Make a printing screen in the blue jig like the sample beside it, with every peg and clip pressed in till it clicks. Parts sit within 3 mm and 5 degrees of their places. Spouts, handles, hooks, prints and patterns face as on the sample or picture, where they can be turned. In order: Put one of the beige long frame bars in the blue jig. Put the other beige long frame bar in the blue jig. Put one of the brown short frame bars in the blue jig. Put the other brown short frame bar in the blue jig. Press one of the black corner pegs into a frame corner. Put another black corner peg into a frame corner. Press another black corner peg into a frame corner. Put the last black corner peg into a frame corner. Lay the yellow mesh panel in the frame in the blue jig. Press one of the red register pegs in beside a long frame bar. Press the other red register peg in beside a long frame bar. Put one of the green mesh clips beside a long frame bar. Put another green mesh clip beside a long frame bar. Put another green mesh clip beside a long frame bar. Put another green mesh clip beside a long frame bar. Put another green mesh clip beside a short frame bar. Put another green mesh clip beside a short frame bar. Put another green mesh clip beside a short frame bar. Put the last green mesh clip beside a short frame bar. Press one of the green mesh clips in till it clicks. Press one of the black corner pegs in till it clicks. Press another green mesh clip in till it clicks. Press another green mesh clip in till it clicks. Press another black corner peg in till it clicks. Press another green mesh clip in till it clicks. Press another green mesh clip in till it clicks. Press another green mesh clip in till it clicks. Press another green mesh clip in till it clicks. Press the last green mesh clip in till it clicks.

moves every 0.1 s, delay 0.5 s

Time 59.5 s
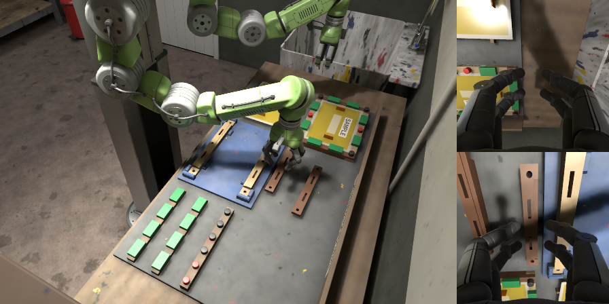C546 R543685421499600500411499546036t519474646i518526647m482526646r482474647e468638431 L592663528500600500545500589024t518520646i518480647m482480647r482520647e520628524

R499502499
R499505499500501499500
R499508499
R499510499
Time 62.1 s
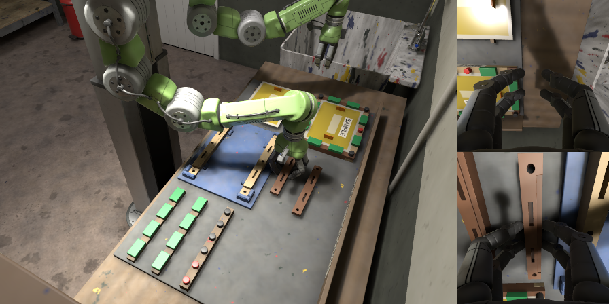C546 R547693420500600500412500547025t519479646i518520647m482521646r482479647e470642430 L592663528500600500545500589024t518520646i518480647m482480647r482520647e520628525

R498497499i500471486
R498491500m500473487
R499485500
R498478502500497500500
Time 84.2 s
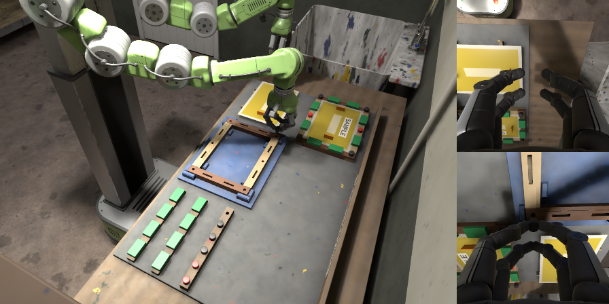C546 R544680459506599513411500545010t518489644i518514645m482504644r482496644e463620450 L551663543500600500545500589024t518520646i518480647m482480647r482520647e479628539

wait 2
R498501499
R498503498
R498505498
R498505499
R498507499i499446448
R498509500
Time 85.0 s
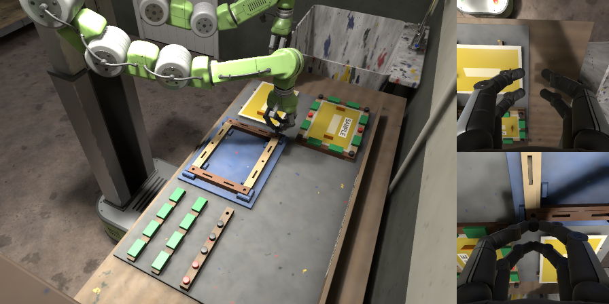C546 R544680458506599513411500545010t518489644i518514645m482504644r482496644e463620450 L551663543500600500545500589024t518520646i518480647m482480647r482520647e479628539

R498511500
R496514500
R495515499
R494518499t500538472i499446449
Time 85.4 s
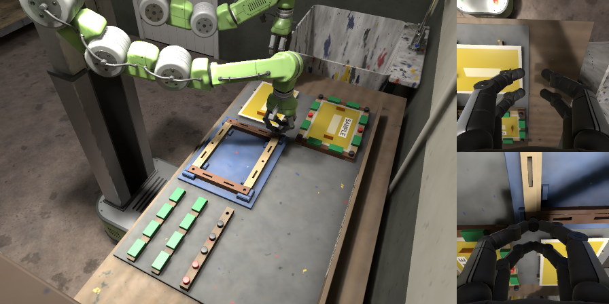C546 R544682458506599513411500545010t518489644i518514645m482504644r482496644e463621449 L551663543500600500545500589024t518520646i518480647m482480647r482520647e479628539

R494519499t500539469i500446451
R494518499t500540469i500447453
R495512499i500449457
R497507499
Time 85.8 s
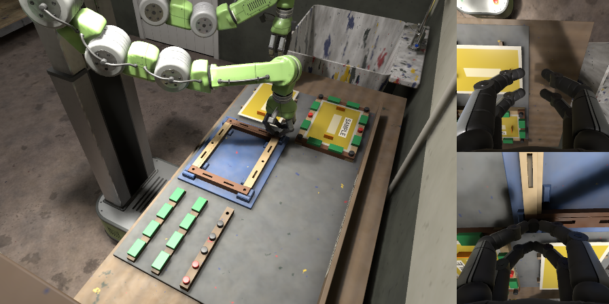C546 R544685458507599512411501545010t518489644i518514645m482504644r482496644e463622449 L550663544500600500545500589024t518520646i518480647m482480647r482520647e479628539

R498503499
R499499499
hold
Ri500449455
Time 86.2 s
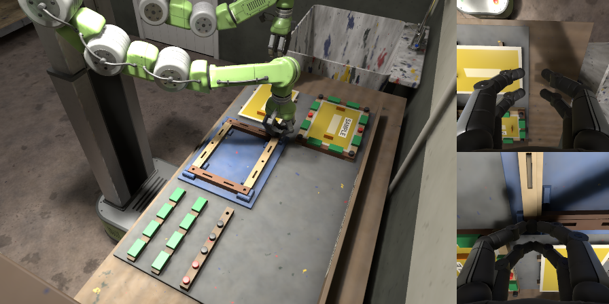C546 R544687458507599512411501545010t518486644i518512642m482504644r482496644e463622450 L550663544500600500545500589024t518520646i518480647m482480647r482520647e479628539

hold
hold
R499499499t500534479i500457469m500458464r500542464
R499498499t500513495i500483493m500483491r500517491
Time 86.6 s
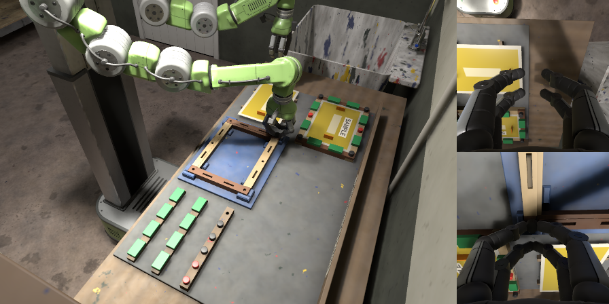C546 R544686458506599512411500545010t518486644i518512643m482504644r482496644e463622450 L551663543500600500545500589024t518520646i518480647m482480647r482520647e479628539

Rt500499500i500499500m500500501r500500501
Rt500499500i500501500m500501500r500499500
Rt500498499m500501499r500499499
Ri500501500m500501499r500499499
R499497500t500494500i500505500m500506500r500494500
R498494499t500493502i500508502m500513501r500487501
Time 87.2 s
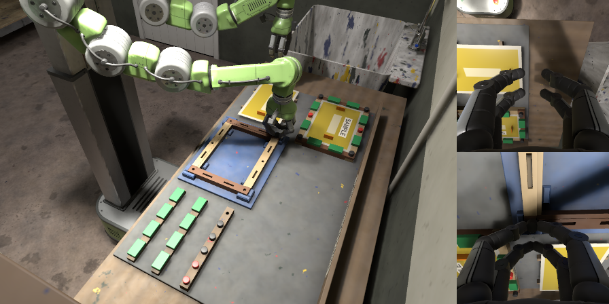C546 R544686458506599513411500545011t518486645i518512644m482505645r482495645e463622449 L551663543500600500545500589024t518520646i518480647m482480647r482520647e479628539

R496488496i500509502m500513501r500487501
R492485490t500498501i500505502m500510501r500490501
R486486477t501501501i500501501
R480491465i500499500
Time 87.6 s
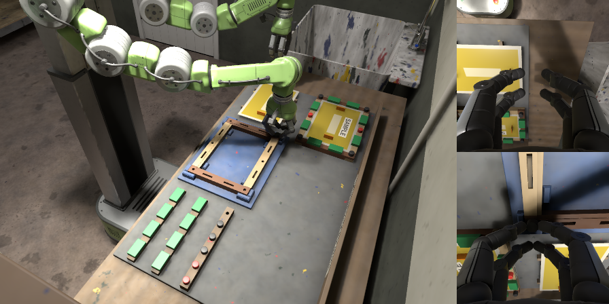C546 R544686458506599513411500545016t518483644i518515644m482507645r482493645e463622449 L551663543500600500545500589024t518520646i518480647m482480647r482520647e479628539

R475496457
R473498453i500499500r500499500
R472500451
R473500451
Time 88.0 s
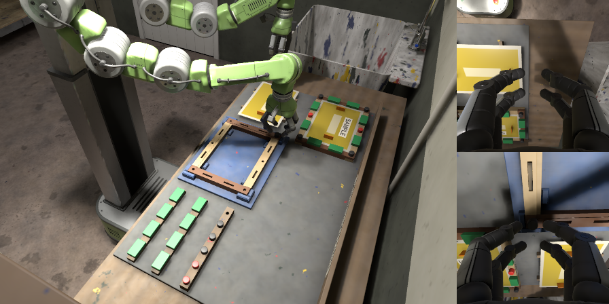C546 R543683457506599513411500545030t518477646i518523646m482519646r482481646e461622449 L551663543500600500545500589024t518520646i518480647m482480647r482520647e479628539

R473500452
R473499452
R472499451
R472500451
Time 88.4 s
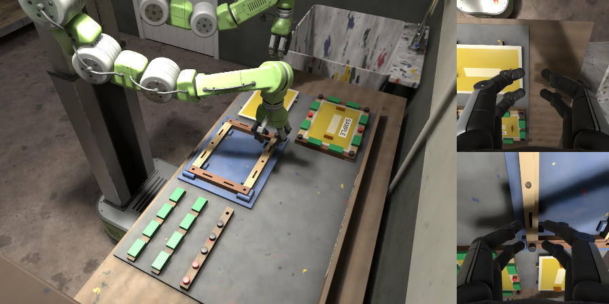C546 R534679439507599513411500545029t519478647i518523646m482522646r482478646e453627441 L551663543500600500545500589024t518520646i518480647m482480647r482520647e479628539

R473500452
R473500452
R473500452
R473500452
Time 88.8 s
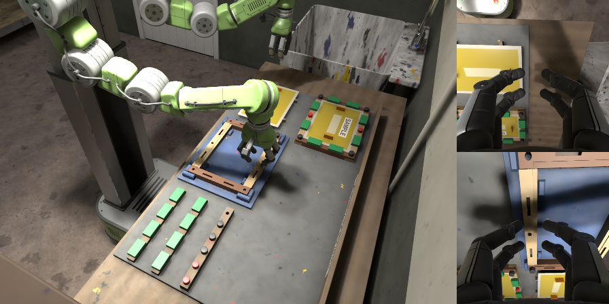C546 R522679418507599513411500545029t519478647i518523646m482522646r482478646e445629434 L551663543500600500545500589024t518520646i518480647m482480647r482520647e479628539

R474501455e494490481 Le501501500
R477504460
R484510473
R490515485
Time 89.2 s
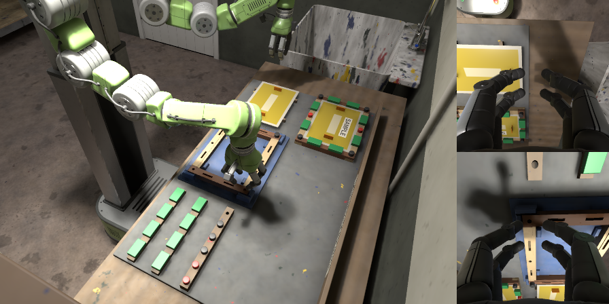C546 R511680397507599513411500545028t519478647i518523646m482522646r482478646e440629426 L551663543500600500545500589024t518520646i518480647m482480647r482520647e479628539

R495513493
R498510499
R500505501499500500500
hold
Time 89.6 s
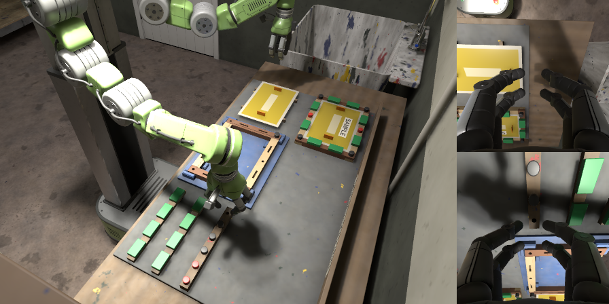C546 R502680380506599513411500545028t519478647i518523646m482522646r482478646e437626418 L551663543500600500545500589024t518520646i518480647m482480647r482520647e479628539

hold
hold
hold
hold
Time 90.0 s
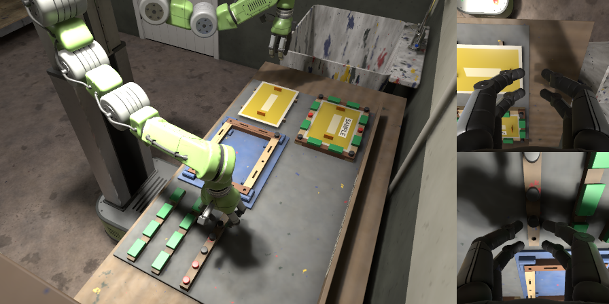C546 R498686373506599513411500545028t519478647i518523646m482522646r482478646e436628416 L551663543500600500545500589024t518520646i518480647m482480647r482520647e479628539

R499499501
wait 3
R498503500t500506499i500495500m500496500r500505500
R497506501
R498505501t500505500m500496500
Rt500504500i500495500m500496500r500505500
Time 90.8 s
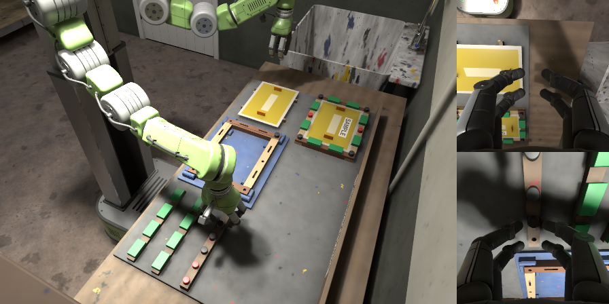C546 R498687374506599512411500545028t519478647i518523646m482522646r482478646e436628416 L551663543500600500545500589024t518520646i518480647m482480647r482520647e479628539

Rt500504500i500495500m500496500r500505500
Rt500505500m500496500r500505500
Rt500499500i500501500m500496500r500505500
Rm500496500r500505500
Rm500496500r500505500
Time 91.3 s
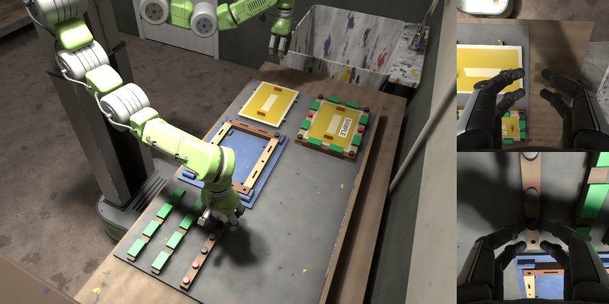C546 R498688374506599512411500545020t519483646i518519646m482519646r482481646e435629417 L551663543500600500545500589024t518520646i518480647m482480647r482520647e479628539

Rm500496500r500505500
Rm500496500r500505500
Rm500496500r500504500
Rm500496500r500503500
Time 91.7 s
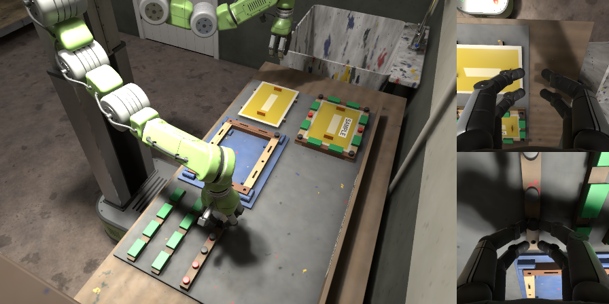C546 R498688374506599512411500545015t519486647i518517647m482514646r482487647e436629417 L551663543500600500545500589024t518520646i518480647m482480647r482520647e479628539

Ri500499500r500501500
Rt500518492i500474488m500476486r500525485
R499499500t500502500i500497500m500497500r500502499
R499495500t500508497i500488495m500487494r500514493
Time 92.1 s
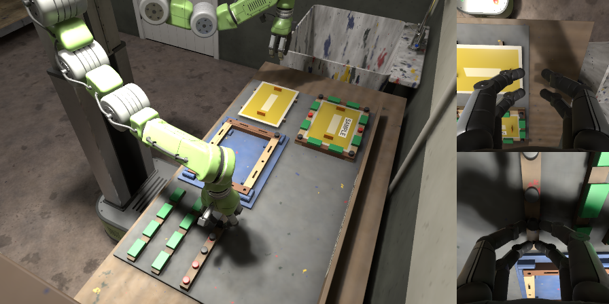C546 R498689374506599512411500545017t519484647i518517647m482510646r482493647e436629417 L551663543500600500545500589024t518520646i518480647m482480647r482520647e479628539

R499490500t500525486i500464479m500464475r500536474
R499482501t499540471i500448455m500450449r500551448
R499476503t499542467i500447450m500448443r500552442
R500477512t500541468i500447450
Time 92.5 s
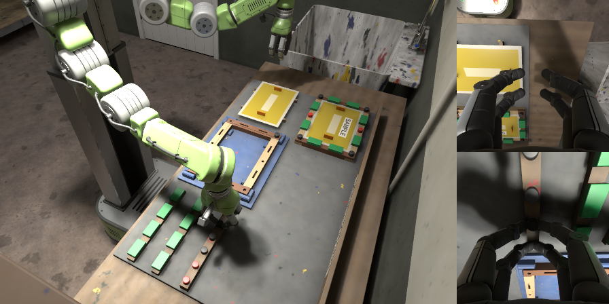C546 R498689374506599512411500545012t519486646i518515646m482506646r482495646e436629417 L551663543500600500545500589024t518520646i518480647m482480647r482520647e479628539

R500482522m500449445
R501489536t501539470r500551443
R503495547
R503499552
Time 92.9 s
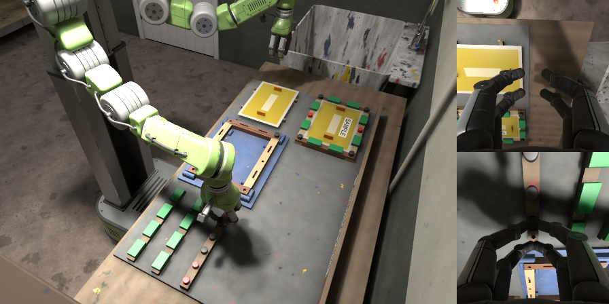C546 R498685374506599512411500545010t519487645i518514646m482505646r482496646e436627417 L551663543500600500545500589024t518520646i518480647m482480647r482520647e479628539

R503499553
R503499554
R503500553
R503501553
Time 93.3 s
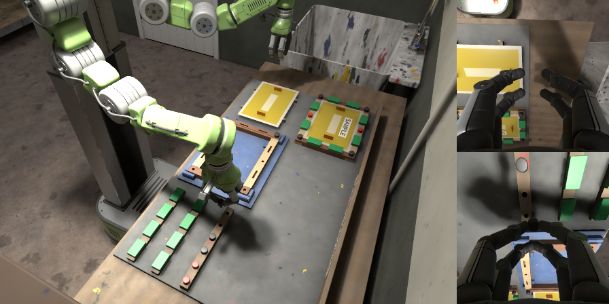C546 R499677385506599512411500545010t519489644i518514645m482505645r482497646e434627422 L550663543500600500545500589024t518520646i518480647m482480647r482520647e479628539

R504500553
R503499553
R503499553
R503499553
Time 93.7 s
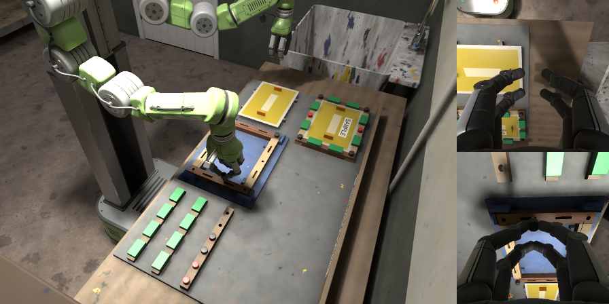C546 R500676405506599512411500545010t519489644i518514645m482505645r482497646e429631433 L551663543500600500545500589024t518520646i518480647m482480647r482520647e479628539

R503500553
R503500553
R503499553
R503500553
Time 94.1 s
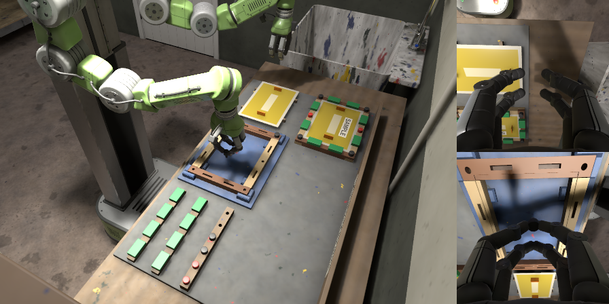C546 R502676431506599512411500545010t519489644i518514645m482505645r482497646e426634441 L551663543500600500545500589024t518520646i518480647m482480647r482520647e479628539

R503500551
R502502542
R501505531
R500506518
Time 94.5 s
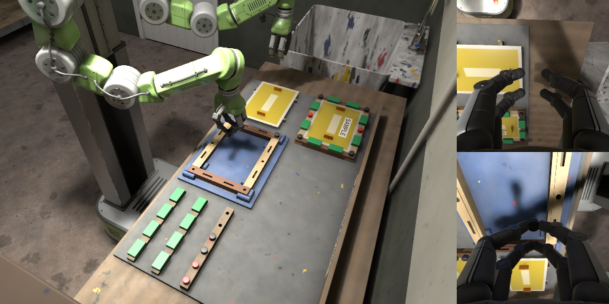C546 R504677451506599511411500545010t519489644i518514645m482505645r482497646e426636448 L551663543500600500545500589024t518520646i518480647m482480647r482520647e479628539

R499505507
R499503501t500539471i500446449
hold
hold
